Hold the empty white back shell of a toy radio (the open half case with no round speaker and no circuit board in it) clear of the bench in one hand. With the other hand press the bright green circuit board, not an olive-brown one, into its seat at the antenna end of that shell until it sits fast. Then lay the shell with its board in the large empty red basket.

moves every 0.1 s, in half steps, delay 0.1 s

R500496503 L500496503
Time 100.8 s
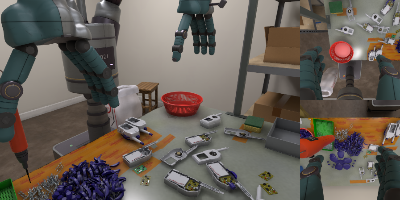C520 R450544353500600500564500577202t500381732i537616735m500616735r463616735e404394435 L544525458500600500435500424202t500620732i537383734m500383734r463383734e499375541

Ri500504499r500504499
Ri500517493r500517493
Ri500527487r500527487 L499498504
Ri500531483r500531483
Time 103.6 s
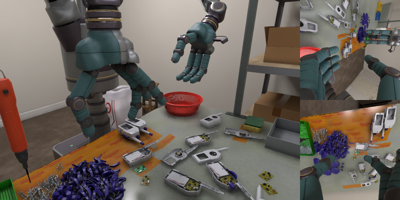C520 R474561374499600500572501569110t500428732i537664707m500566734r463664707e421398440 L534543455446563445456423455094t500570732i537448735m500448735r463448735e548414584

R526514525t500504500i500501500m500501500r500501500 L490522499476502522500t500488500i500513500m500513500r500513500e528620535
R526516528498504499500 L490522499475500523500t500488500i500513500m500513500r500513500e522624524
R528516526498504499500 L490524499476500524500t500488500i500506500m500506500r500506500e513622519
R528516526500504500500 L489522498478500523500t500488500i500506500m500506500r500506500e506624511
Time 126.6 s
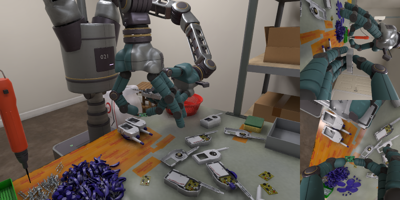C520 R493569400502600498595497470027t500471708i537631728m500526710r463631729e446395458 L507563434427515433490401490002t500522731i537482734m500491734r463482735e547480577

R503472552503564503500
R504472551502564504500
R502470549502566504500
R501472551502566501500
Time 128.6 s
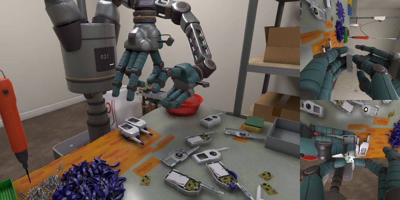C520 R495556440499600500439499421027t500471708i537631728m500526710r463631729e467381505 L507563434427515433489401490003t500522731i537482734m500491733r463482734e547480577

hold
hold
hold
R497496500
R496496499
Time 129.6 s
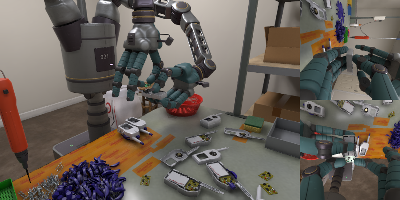C520 R495555440500600500440500420027t500471708i537631728m500526710r463631729e467381504 L507563434427515433489401490003t500522731i537482734m500491733r463482734e547480577

R506516490503502497500
R505516494
R501510498501502498500
hold
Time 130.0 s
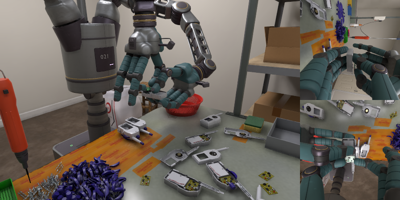C520 R497559438501600502439502421027t500471708i537631728m500526710r463631729e467384500 L507563434427515433489401489003t500522731i537482734m500491733r463482734e547480577

hold
Li500519491m500502500r500520491
hold
R499500502
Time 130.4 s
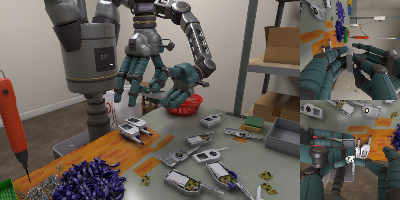C520 R497560438501600502438503421027t500471708i537631728m500526710r463631729e467384499 L507563434427515433489401490003t500522731i537482734m500491734r463482734e547480577

R497502503501498498500
R497502503
R496500502
R495500503
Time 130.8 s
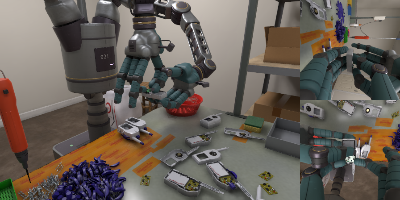C520 R497560438502600503439503421027t500471708i537631728m500526710r463631729e467384498 L507563434427515433489401490003t500522731i537482734m500491734r463482735e547480577

R495502503
R497502503
R499496502
hold
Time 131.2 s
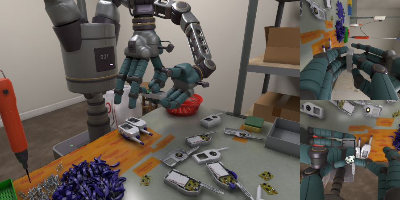C520 R496561438502600503439504421027t500471708i537631728m500526710r463631729e467384498 L507563434427515433489401490003t500522731i537482734m500491734r463482735e547480577

hold
L496498502
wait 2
Rt500502499m500496498
Rt500501500m500499500
Rt500499500m500501500
Rt500498500m500502500
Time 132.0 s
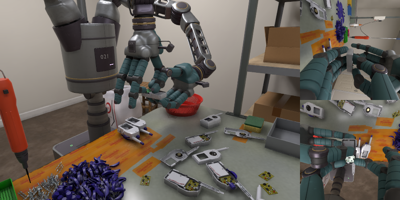C520 R497561438502600503439504421027t500471708i537631728m500526711r463631729e467384498 L507563434427515433489401490003t500522731i537482734m500491734r463482735e547480577

Rt500497500m500503500
Ri500512493r500512493
Ri500519489r500519488
Ri500520488r500520487
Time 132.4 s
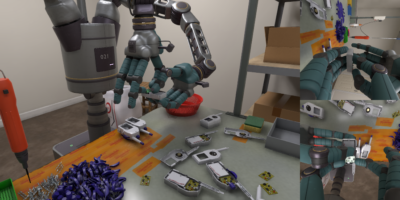C520 R497561438502600503439504421032t500468708i537638725m500529711r463638725e467384498 L506563434427515433489401490003t500522731i537482734m500491734r463482735e547480577

Ri500516489r500515490
R496496502i500513490r500511493
R496492502i500510492r500509494
R497486500i500506495r500506495
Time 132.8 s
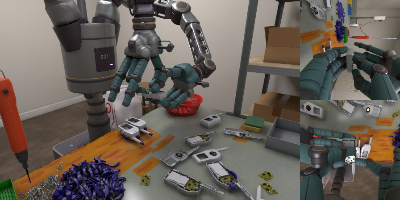C520 R496561438502600503439504421033t500468708i537660710m500529711r463659711e467384498 L506563434427515433489401490003t500522731i537482734m500491734r463482735e547480577

R497484500r500503497
R499488502i500501499r500503497
Rr500506495
hold
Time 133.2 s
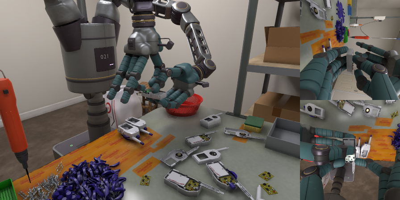C520 R496559438502600503439504421033t500468708i537664707m500529711r463660710e466383499 L506563434427515433489401490003t500522731i537482734m500491734r463482735e547480577

Rr500503497
R497496500498502499500t500503500m500497500 Lt500478491i500520491m500501500r500520490
R497496500495502496500t500509500m500495500
R497496500492504493500t500510500m500495500
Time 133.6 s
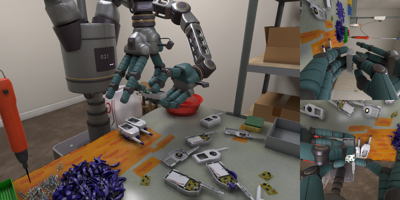C520 R496559438503600502438503421030t500469708i537664707m500527711r463664707e466382499 L506563434427515433489401490003t500522731i537482734m500491734r463482734e547480577

Rt500504500m500495500
R500496500t500502500m500495500
Rt500502500m500496500
Rt500499499m500498499
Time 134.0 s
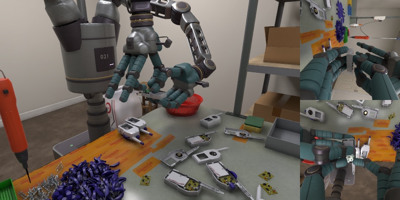C520 R497558438505600499437503422016t500476708i537664707m500521711r463664707e465380499 L506563434427515433489401490003t500522731i537482734m500491734r463482734e547480577

Rt500502498i500496504m500495497r500496504
Rt500500499i500500499m500499500r500499500
Rt500502499i500497502m500496499r500497503
Rt500504498i500492507m500493497r500494505
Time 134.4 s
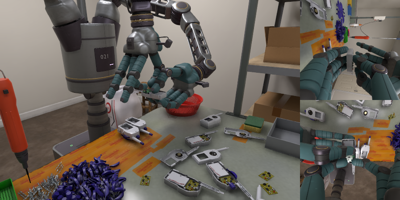C520 R497558438505600499437503422012t500477707i537662708m500518710r463660710e465381499 L506563434427515433489401490003t500522731i537482734m500491734r463482734e547480577

R497498500t500500501i500502498m500500501r500505496
R496502502t500500501m500504502
R496504502498498499500t500499502i500506495r500506494
R497506503r500506494
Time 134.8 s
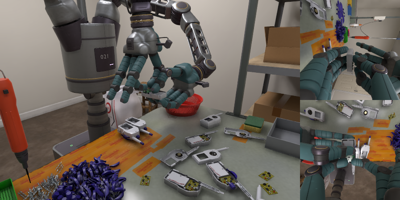C520 R496559438505600499437502422010t500478707i537662708m500517710r463660711e465381499 L507563434427515433489401490003t500522731i537482734m500491734r463482734e547480577

R499506502r500506494
R499506502r500506494
R497506500r500506494
R497508500
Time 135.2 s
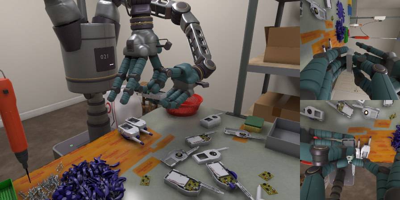C520 R497561438505600499438502422011t500479707i537664707m500519710r463658712e465381498 L507564434427515433489401490003t500522731i537482734m500491734r463481734e547480577

R497508500r500507494
R499510502
R499510502t500499502m500501501r500506494
R497510500r500502498 Lm500501501r500523490
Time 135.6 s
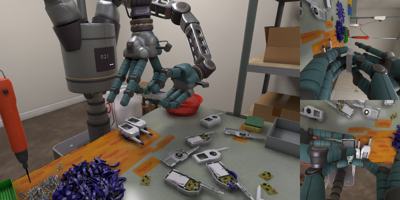C520 R497562438506600499438502422011t500479707i537664707m500518710r463663708e465382497 L507564434428515433489401490003t500521731i537482734m500490734r463480735e547480577

R497512500r500502498
R497512500r500505495
R497512500m500502502r500504496
R497514500t500498502r500504496 Lt500481492m500503500r500526488
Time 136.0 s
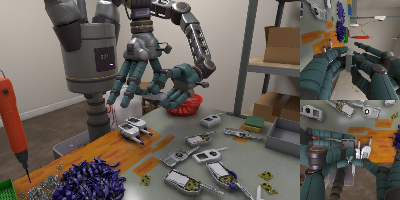C520 R497564438506600499438503422010t500479707i537664707m500518709r463661709e465383496 L507564434428515433488401490002t500520731i537482734m500489734r463478735e547481577

R497516503m500503503
R499494502t500498503r500505495 L497496500500500500500t500478489i500514495m500512494r500519493
Rm500503504
Rm500503503
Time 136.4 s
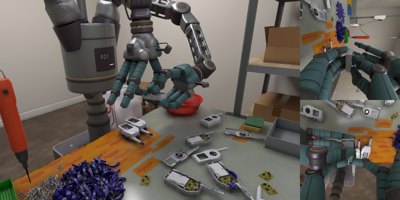C520 R497563438506600499438503422013t500478709i537664707m500519710r463661710e465383496 L506564433428515433487401491002t500520730i537482735m500490734r463478735e546481577

L500498503
R497502500
Rt500499500
R494492500
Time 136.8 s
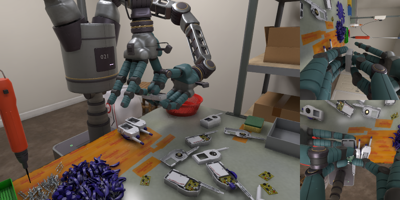C520 R497563438506600499438502422013t500477709i537664707m500519711r463661710e465383496 L507564434428516433487401491002t500519730i537481735m500489734r463478736e546481577

R494468500t500500499
R494448500 Lt500478490i500516494m500511495r500517494
R495442503t500501499m500499499
R493452505
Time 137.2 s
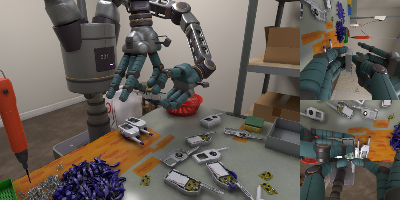C520 R496556438506600498438502422015t500478709i537664707m500521712r463661710e463379498 L507564434428515433488401491002t500520730i537481735m500490734r463478735e547481577

R496474502
Rm500499499
hold
hold
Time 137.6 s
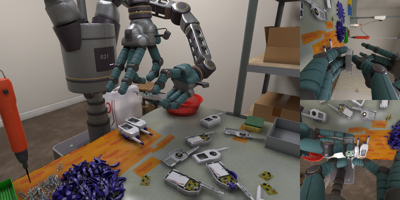C520 R496552438506600499438502422013t500478708i537664707m500520711r463661710e461375501 L507564434428515433488401490002t500520730i537481735m500490734r463478735e546481577

R489452491t500496500m500504500 L497496503500500497500
R480410480t500490500m500510500 L500494506502500494500i500517493
R468396464500500497500t500485501m500515500 L513490522510500485500
R460416455t500484505m500517507 L529490540521498476500
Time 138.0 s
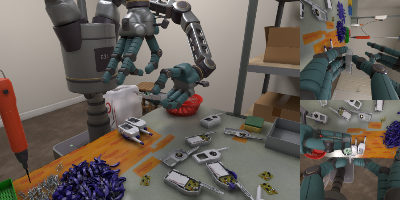C520 R493540435506600498438502422026t500472708i537664707m500526711r463661710e458370503 L507564434428518433485402489002t500520730i537481735m500490734r463478735e547479578

R470452464t500485514m500518519e488492492 L544488556529498467500e531376535
R487482484t500488519m500508516e508510499 L550486567534500461500e524366536
Rm500505512e514514502 L558486574539500457500e512354523
R499498502499500502500m500503505 L558484574541500456500e496344502
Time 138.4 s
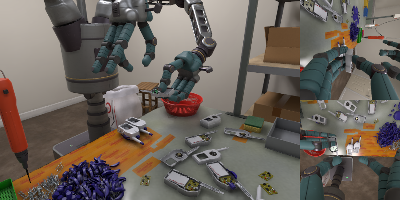C520 R489532430507600499438503422063t500453725i537664707m500545728r463661710e452364503 L517564447438549438462413469002t500520730i537481735m500490734r463478735e553455586

Rt500497503m500503503 L557482572541500456500e480342477
R497496500t500501499 L555484571542500454500e462342452
Rt500500499 L557486572543500453500e444344431
L558486574545500451500e430356416
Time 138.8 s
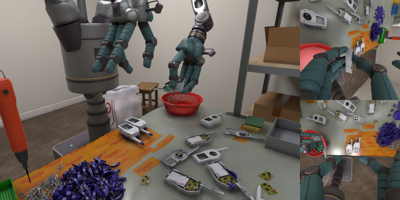C520 R489532430506600498438502422069t500451730i537664707m500548733r463661710e452365503 L531562463461580455440441447002t500520730i537481735m500490734r463478735e551422586

L555492568542500454500e422380404
L548502557538500459500i500518492m500510496e417410391
L534516540529500469500e432450402
L518524518e464492432
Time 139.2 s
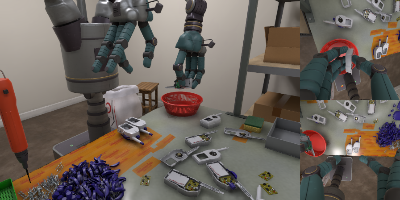C520 R489532430506600498438503422069t500450730i537664707m500548733r463661710e452365503 L543563477488597477428476435002t500520730i537481735m500490734r463478736e536396571

L505522507508500494500e487512460
R500498503 Le494512476
L499498502
R497496503 L499494502
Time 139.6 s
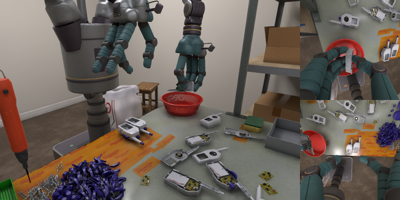C520 R489532429506600498438503422069t500450730i537664707m500548733r463661710e452365503 L544567479492598481427481434002t500520730i537481735m500490734r463478736e532395563

hold
hold
hold
hold
R500496503
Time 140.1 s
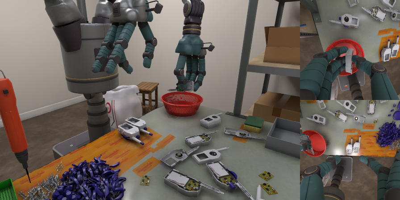C520 R489532430506600498438503422069t500450730i537664707m500548733r463661710e452365503 L544567479492598482427482434002t500520730i537481735m500490734r463478736e531395563

hold
hold
hold
L497524500
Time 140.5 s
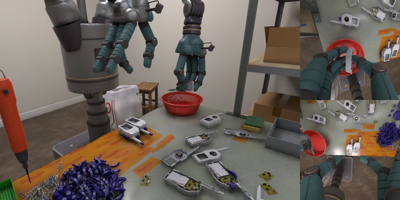C520 R489532430506600498438503422069t500450730i537664707m500548733r463661710e452365504 L544567479492598482427482434002t500520730i537481735m500490734r463478736e531394563

L497552500
L497566500
L500564500i500518492m500509497
L499562502
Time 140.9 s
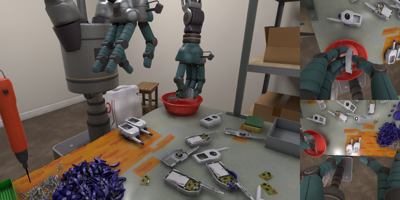C520 R489532430506600498438503422069t500450730i537664707m500548733r463661710e452365504 L544578478492598482427482434002t500520730i537481735m500490734r463478736e533401559

L497558503
L499540502
L499520502
L497508503
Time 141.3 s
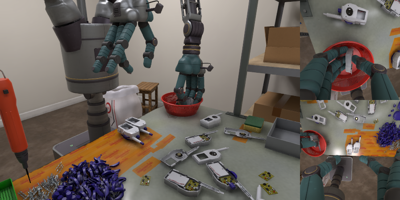C520 R489532430506600498438503422069t500450730i537664707m500548733r463661710e452365504 L545590478492598482427482434002t500520730i537481735m500490734r463478736e535411555

L499504502
hold
hold
L499498502500500497500t500483493i500514494m500506498r500513496
